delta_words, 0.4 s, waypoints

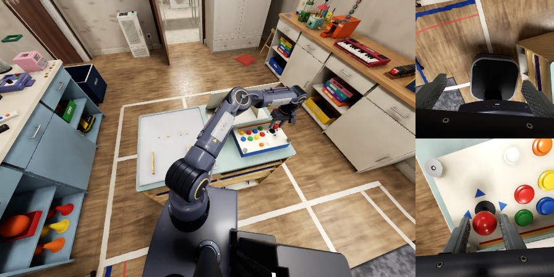R 403 649 519, 0 100 0, -100 0 -4, 43. L -467 379 -148, 0 100 0, 12 0 99, 110. Base. Head -83 57. Camera 756, 0 83 55, 100 0 0

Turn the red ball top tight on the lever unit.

R near 1 ccw 49 L right 0 B501500500 E501500
